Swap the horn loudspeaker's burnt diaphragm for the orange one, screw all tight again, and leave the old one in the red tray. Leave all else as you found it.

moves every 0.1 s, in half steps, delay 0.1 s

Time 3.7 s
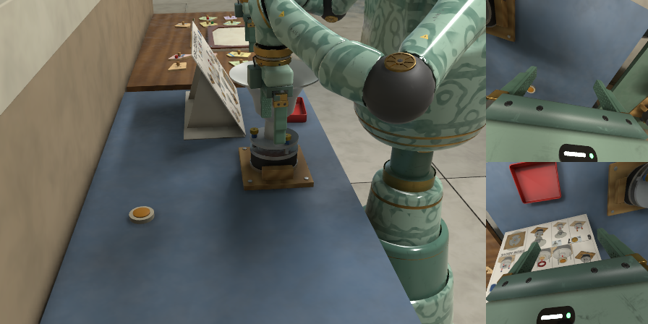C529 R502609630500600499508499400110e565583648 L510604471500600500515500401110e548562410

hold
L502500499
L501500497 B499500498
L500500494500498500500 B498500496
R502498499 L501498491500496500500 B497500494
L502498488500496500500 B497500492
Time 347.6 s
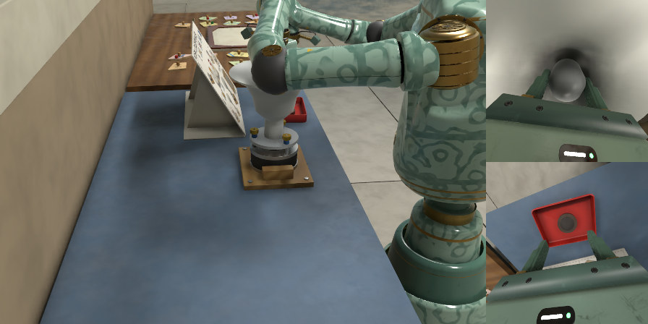C529 R532645652500600500499500400075e603607650 L517620559499600499589501545063e513583489

L504498500502622499500e504522505
L504498500502622499500
L504498500502622499500
L504498500500614500500
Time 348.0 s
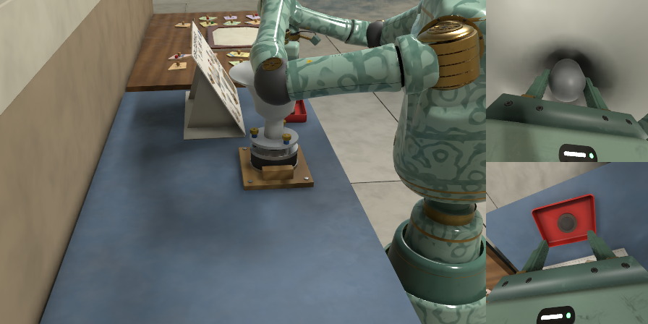C529 R532645652500600500499500400075e603607650 L517620559499600500591501458063e514589490

L503498501500572500500
L503498501500528500500
hold
hold
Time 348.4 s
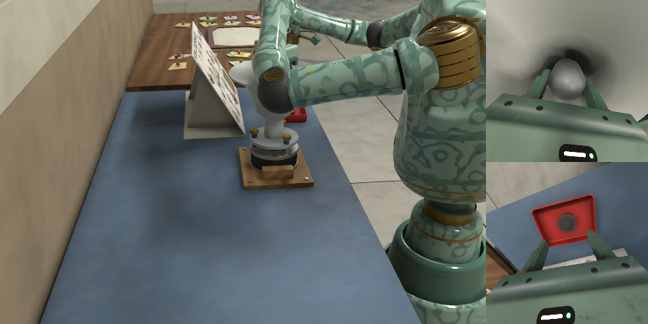C529 R532645652500600500499500400075e603607650 L517620559499600500564500423063e515592491

L503498501500498500513
hold
hold
hold
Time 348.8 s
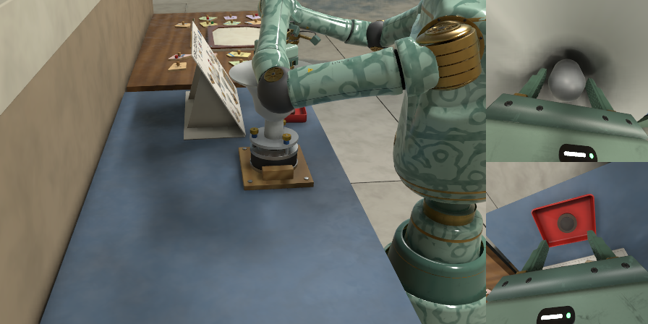C529 R532645652500600500499500400075e603607650 L517620559500600500564500423076e515592491

L502500499500492500500
L502498499500450500500
L499498498500404500500
L499498498500380500500
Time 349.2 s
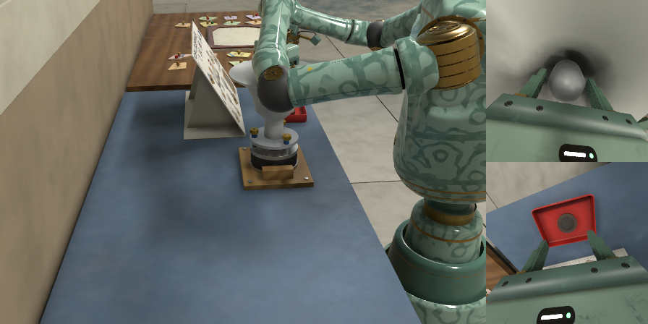C529 R532645652500600500499500400075e603607650 L517620559499600500580500440076e514588490

L499498498501376497500
L502498499502376499500
L502498499500376500500e494462491
L502498499500376500500
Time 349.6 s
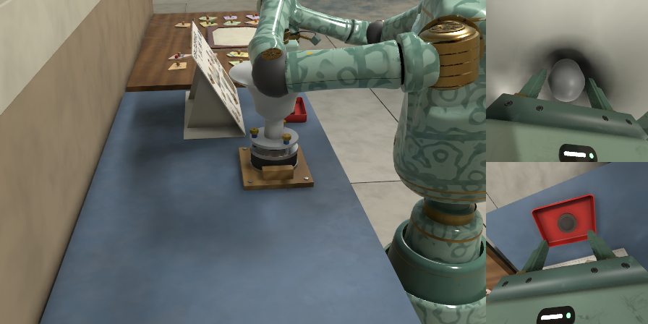C529 R532645652500600500499500400075e603607650 L517620559499600500597501526076e512579487

L502500499499376498500
L499500498499376498500
L499498498500376500500
L502498499500378500500
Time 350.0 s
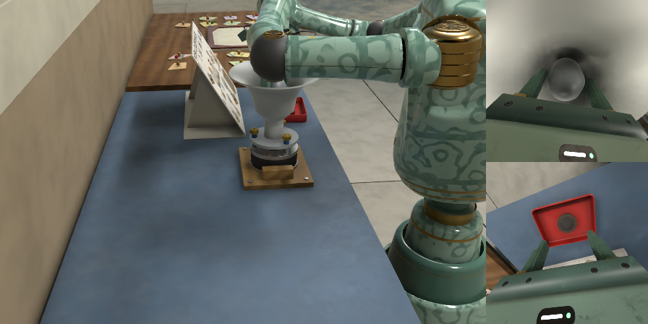C529 R532645652500600500499500400075e603607650 L517620559500600500540500592076e511569486

L502498499500378500500
L500498500500376500500
L502498499499376498500
L502498499499376498500
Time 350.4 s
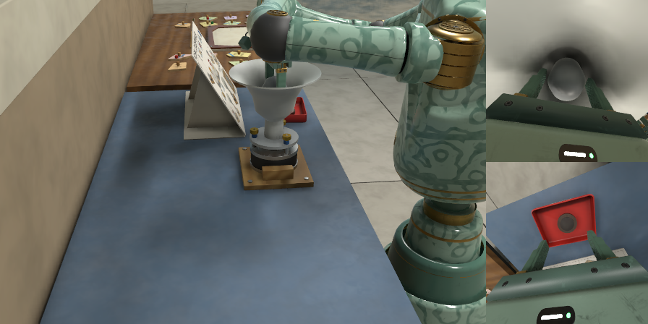C529 R532645652500600500499500400075e603607650 L517620559500600500454500589076e512560486

L502498499500376500500
L500498500500376500500
L502498499499376498500
L502498499499376498500
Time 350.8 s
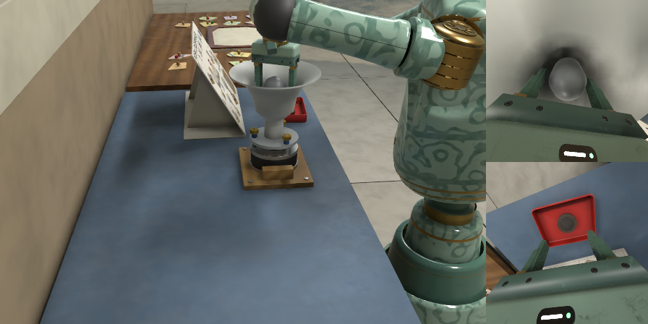C529 R532645652500600500499500400075e603607650 L517620559500600500402500519076e514551487

L502498499500376500500
L502498499500376500500
L500498500499376498500
L500500500499378498500
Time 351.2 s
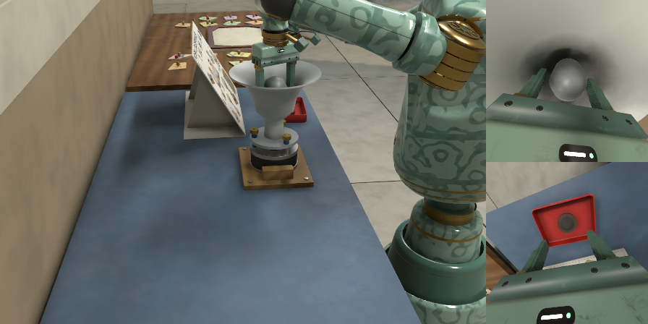C529 R532645652500600500499500400075e603607650 L517620558500600500424500435076e517542489

L500500500500378500500
L501498497500376500500e515472505
L501498497500376500500e504492499
L499500498499376498500
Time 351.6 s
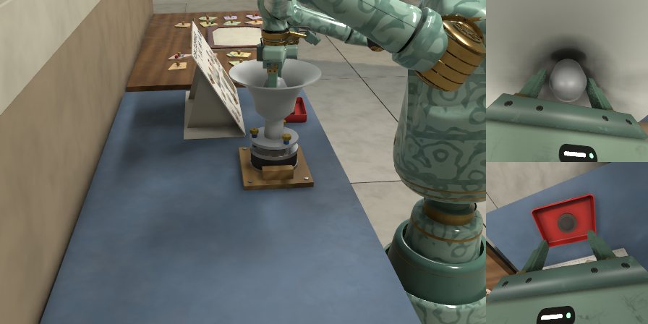C529 R532645652500600500499500400075e603607650 L517620558500600500503500400076e520536491

L500500500499384498460
L503498501500426500460
L503498501500472500460
L503498501502496499490
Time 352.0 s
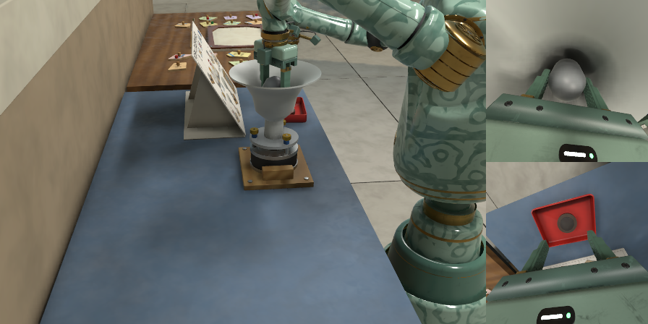C529 R532645652500600500499500400075e603607650 L516620558500600500565500424063e523532493

L503498501502510499490
L503498501501552502490
L503498501501596502500
L503498501503620501500
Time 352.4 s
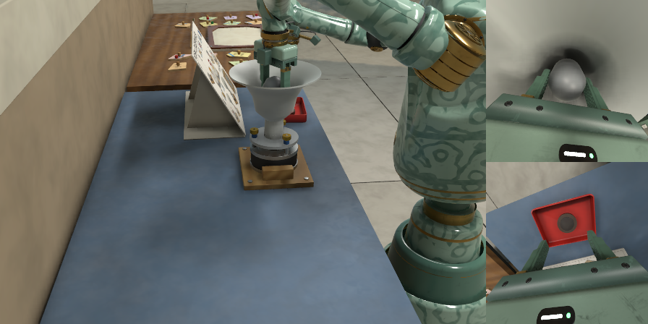C529 R532645652500600500499500400075e603607650 L516621558500600500545500411063e521535492

L503498501503624501500
L503498501503624501500
L503496501503624501500
L503496501503624501500
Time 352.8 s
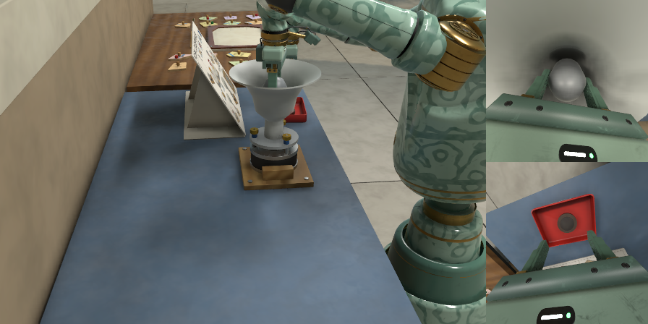C529 R532645652500600500499500400075e603607650 L516621558500600499458499409063e516545488

L503496501502624499500
L503496501502624499500
L503496501502622499500
L503496501502622499500
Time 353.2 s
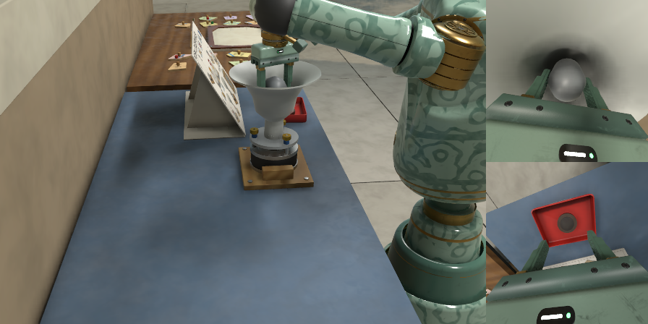C529 R532645652500600500499500400075e603607650 L517621558500600499403499476063e513555487

L502496499502624499500
L502496499502624499500
L502496499502622499500
L502496499500622500500
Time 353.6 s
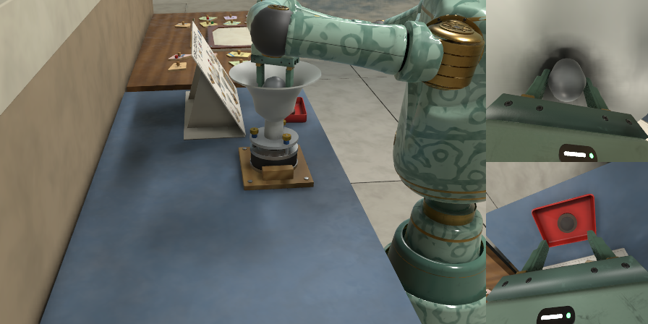C529 R532645652500600500499500400075e603607650 L517621558500600500421500562063e511564486

L502496499500622500500
L503496501500622500500
L503496501500622500500
L503496501501622502500
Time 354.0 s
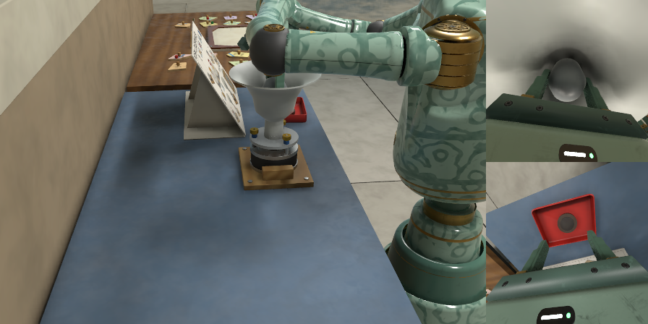C529 R532645652500600500499500400075e603607650 L517621559500600499499501600063e511573486

L503496501501622502500
L503496501502622499500
L503496501502622499500
L503498501502622499500e508546510
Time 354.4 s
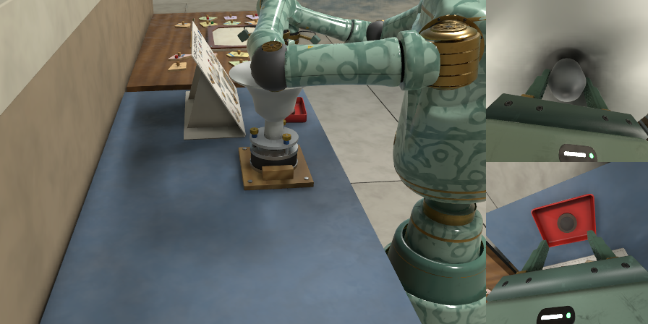C529 R532645652500600500499500400075e603607650 L517620559500600499578501563063e512581488

L503498501502622499500
L503496501502622499500e504522505
L503496501502622499500e503510503
L503496501502622499500
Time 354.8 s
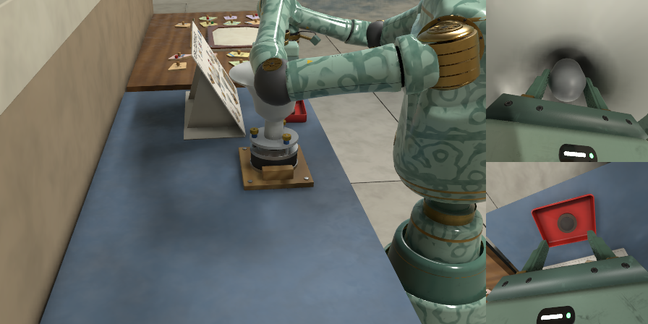C529 R532645652500600500499500400075e603607650 L517620559500600500598500479063e513587489

L503496501500614500500
L503496501500572500500
L503496501500528500500
hold
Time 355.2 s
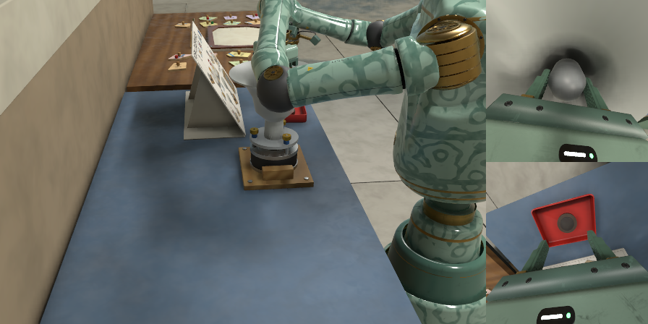C529 R532645652500600500499500400075e603607650 L517620559500600500565500424063e515591491

hold
L503496501500520500500
L503496501500540500500
L503498501500548500500
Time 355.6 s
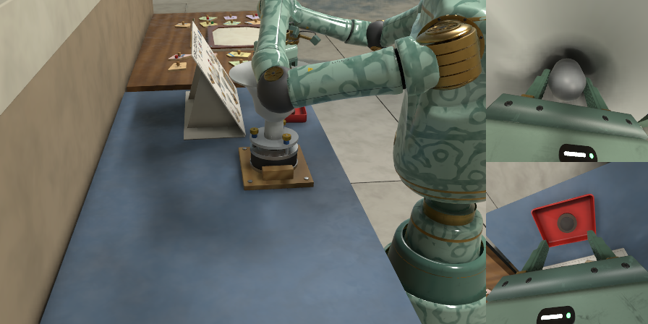C529 R532645652500600500499500400075e603607650 L517620559500600500558500418063e515592491

L503498501500546500500
L503498501500534500500
hold
hold
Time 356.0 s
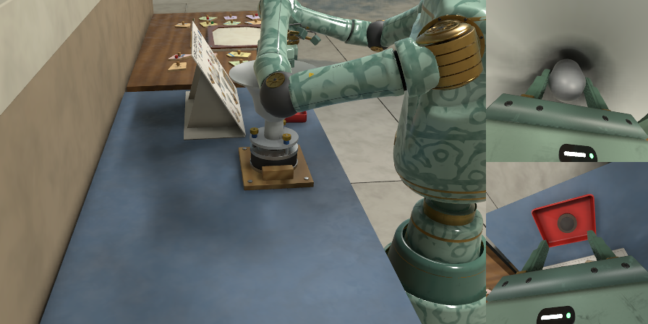C529 R532645652500600500499500400075e603607650 L517620559500600500539500408063e516595492

hold
L500498500501510502513
hold
hold
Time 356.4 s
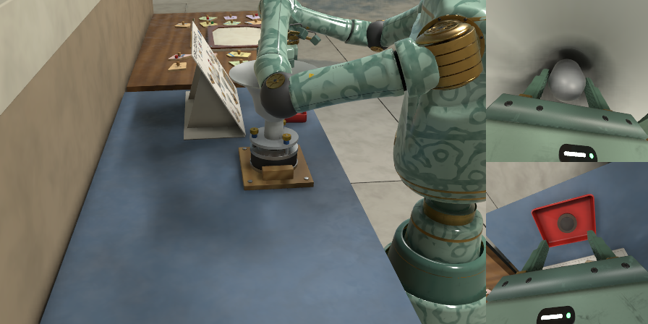C529 R532645652500600500499500400075e603607650 L517620559500600500536500407076e516595492

hold
L502490499500498500500
L502474499500490500500
L502456499500480500500
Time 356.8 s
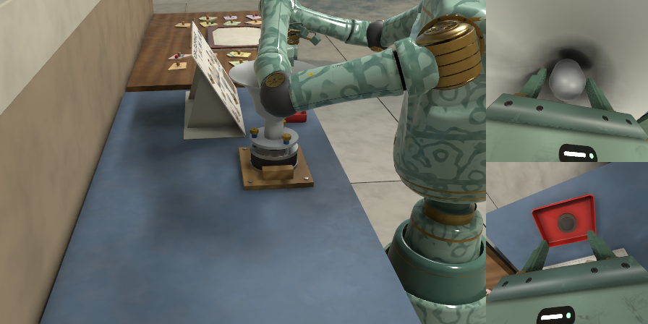C529 R532645652500600500499500400075e603607650 L517618559500600500538500407076e516593492

L502442499499474498500
L502432499499470498500
L502430499502468499500
L500434483502458499500
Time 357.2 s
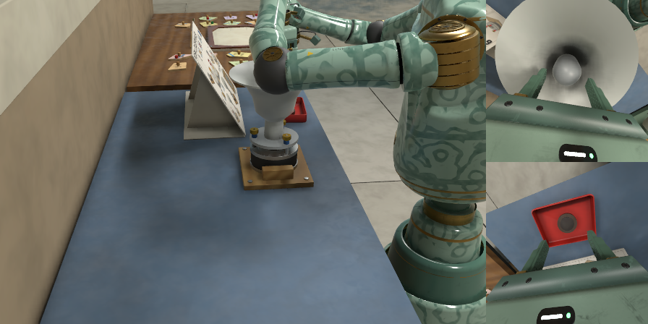C529 R532645652500600500499500400075e603607650 L517605559500600500556500417076e513578492

L494440453500442500500
L490456420500430500500
L486476394500424500500
L483492377499424498500
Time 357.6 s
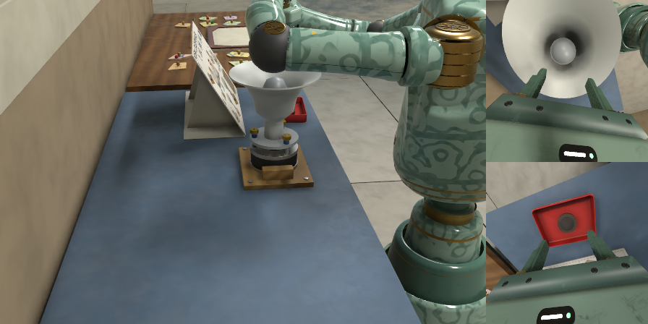C529 R532645652500600500499500400075e603607650 L515596545499600501588501452076e510565475

L484498373499426498500
L486500372499426498500
L484500373499426498500
L484500373497428499500
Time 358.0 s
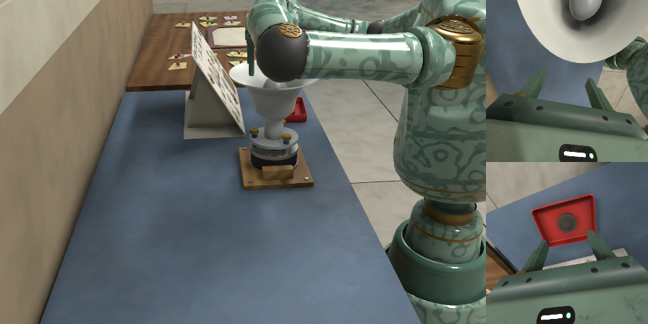C529 R532645652500600500499500400075e603607650 L511596518500600501600500504076e516562448

L484500373497428499500
L485500375497428499500
L484500379500430500500
L487500397498442501500
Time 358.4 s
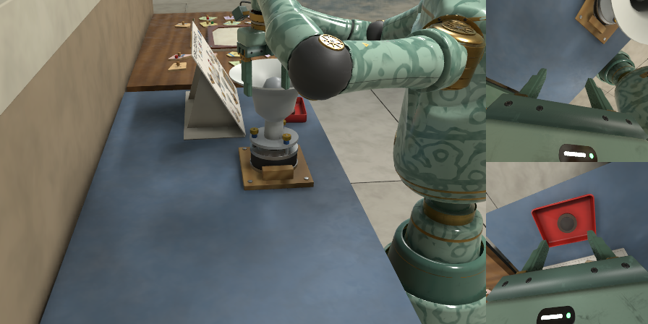C529 R532645652500600500499500400075e603607650 L508596493500600501585500553076e528561425

L490500426497458499500
L494500459497476499500
L498502484
hold
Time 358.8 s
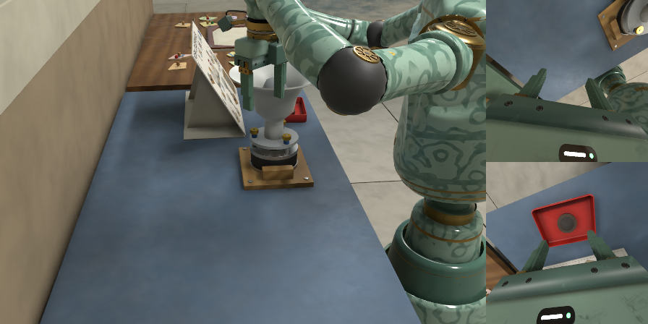C529 R532645652500600500499500400075e603607650 L506596483500600500572500570076e535562418

hold
hold
hold
hold
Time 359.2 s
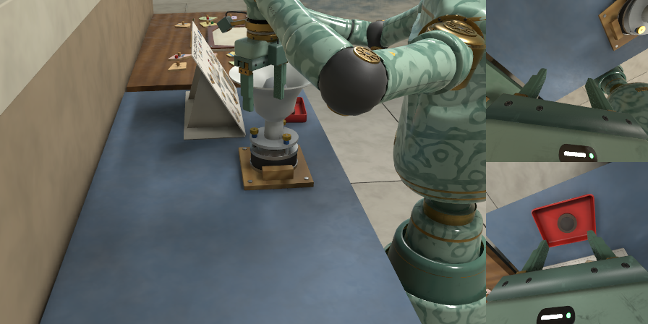C529 R532645652500600500499500400075e603607650 L506596483500600500572500569076e534562419

hold
hold
hold
hold
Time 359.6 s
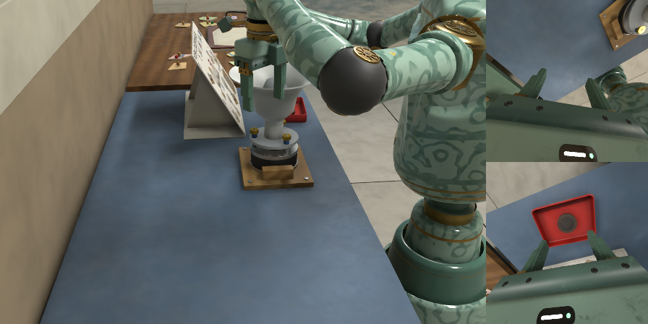C529 R532645652500600500499500400075e603607650 L506596483500600500572500569076e534562419

done
